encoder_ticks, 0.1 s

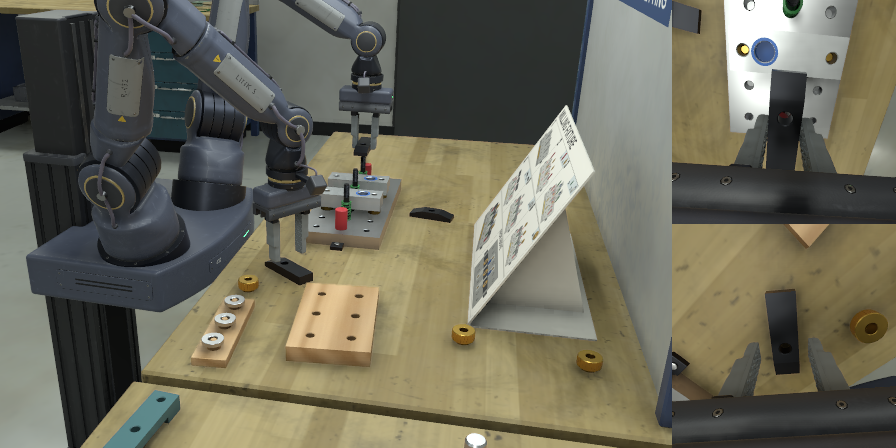R joints -1 20 18 126 -35 47 80, 335 -143 45, 0 0 -100, -56 -83 0, 46. L joints -49 13 -59 111 -10 60 -92, 375 282 124, -1 -1 -100, -100 -5 1, 29. Torso joints 448. Base. Camera 695 -1230 559, -23 90 -38, 97 25 1
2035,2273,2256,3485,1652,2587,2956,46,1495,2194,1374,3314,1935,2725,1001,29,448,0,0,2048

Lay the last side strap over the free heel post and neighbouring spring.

2029,2308,2234,3499,1615,2544,2985,46,1506,2206,1377,3325,1939,2705,996,16,449,0,0,2048
